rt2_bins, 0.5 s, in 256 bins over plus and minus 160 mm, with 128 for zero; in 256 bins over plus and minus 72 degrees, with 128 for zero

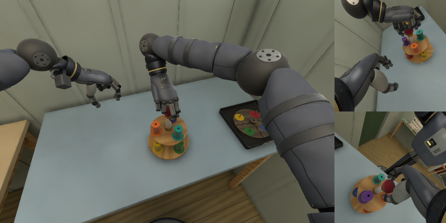R 495 -6 229, 0 0 -100, -92 -40 0, 51, tips 15 14 125, 24 80 126, 7 80 126, -10 40 66, -21 40 59. L 515 214 262, 0 0 -100, -61 79 0, 54, tips 15 -12 124, 24 -81 126, 6 -81 126, -10 -40 66, -22 -39 60. Base. Head 0 48. Camera 129 1 630, 67 0 -74, 0 -100 0

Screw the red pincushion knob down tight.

0 128 128 128 128 127 127 145 128 132 128 128 124 128 128 124 128 128 128 128 128 128 128 128 128 128 128 128 128 112 128 128 128 128 128 128 128 128 128 128 128 128 128 128 128 128 128 128 128 128
